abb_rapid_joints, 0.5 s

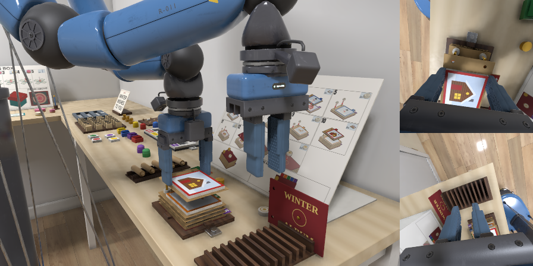R joints 7 38 67 0 -104 -128, 652 -287 170, 2 -1 -100, -85 -52 -1, 24. L joints -40 34 60 0 -93 -9, 505 -137 86, 0 0 -100, 75 66 0, 77. Torso joints 794. Base. Camera 632 -674 317, -18 95 -26, 98 18 -2
T_ROB_R: MoveAbsJ [6.9,38.4,66.6,-0.4,-103.7,-128.2], vmax, fine, tool0;
T_ROB_R: g_MoveTo 24.0;
T_ROB_L: MoveAbsJ [-39.7,33.7,59.7,0.0,-93.4,-9.0], vmax, fine, tool0;
T_ROB_L: g_MoveTo 77.1;
Set_torso [794.3];
Set_base [0.0,0.0,0.0];

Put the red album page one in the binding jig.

T_ROB_R: MoveAbsJ [6.9,38.4,66.6,-0.4,-103.6,-128.2], vmax, fine, tool0;
T_ROB_L: MoveAbsJ [-39.8,31.8,60.9,-0.5,-92.5,-8.9], vmax, fine, tool0;
T_ROB_L: g_MoveTo 73.9;
Set_base [0.0,-0.1,0.0];
